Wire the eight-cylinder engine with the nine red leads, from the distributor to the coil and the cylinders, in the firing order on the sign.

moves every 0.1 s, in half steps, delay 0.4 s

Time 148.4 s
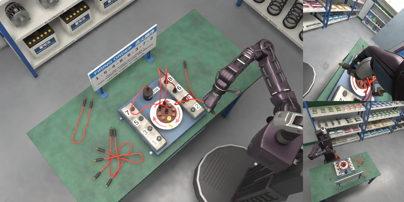C568 R581865384509599491429500430003t513529604i513550605m506538553r492535547l482535543e640836449

hold
hold
hold
hold
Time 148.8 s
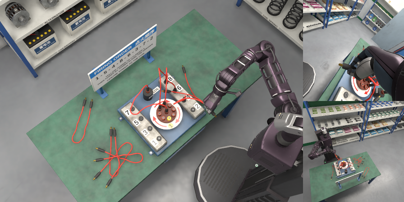C568 R580865385509599490429500430003t513529604i513551605m506538553r492535547l482535543e640836449

hold
hold
hold
hold
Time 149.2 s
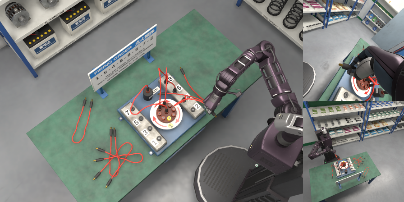C568 R580865384509599491429500430003t513529604i513551605m506538553r492535547l482535543e640836449

hold
R483502494510502508500
R463504492517504518500
R437508489530508526500
